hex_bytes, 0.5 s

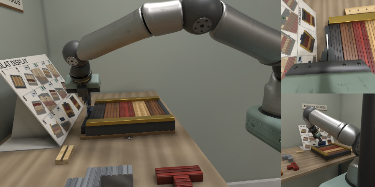R -206 207 758, -6 82 57, 100 0 10, 3. Base. Camera 1150, -1 23 97, 100 3 0

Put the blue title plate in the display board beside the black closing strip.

7748028D8800800800FEE800800800
